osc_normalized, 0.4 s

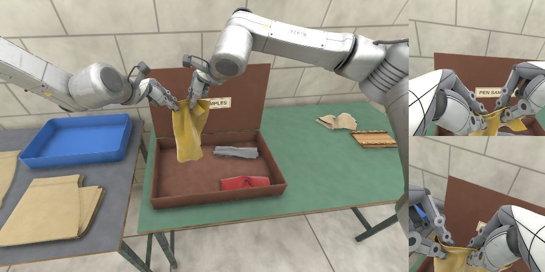R 632 -29 1186, 0 34 -94, 100 0 0, 0, tips 17 40 136, 26 53 135, 6 53 136, -11 45 64. L 619 27 1191, 9 -66 -74, -99 -14 0, 0, tips 17 -39 136, 26 -51 135, 9 -53 136, -11 -46 60. Base. Camera 135 -10 1509, 72 -9 -69, -12 -99 0

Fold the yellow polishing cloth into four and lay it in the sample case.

[-0.024, -0.050, 0.006, 0.000, 0.000, 0.000, 1.00, -0.001, -0.006, 0.001, 0.000, 0.000, 0.000, 0.001, 0.007, 0.002, 0.000, -0.002, 0.015, 0.000, 0.000, 0.000, 0.000, 0.000, 0.000, 1.00, 0.000, 0.000, 0.000, 0.000, 0.000, 0.000, 0.000, 0.000, 0.000, 0.000, 0.000, 0.000, 0.000, 0.000, 0.000]
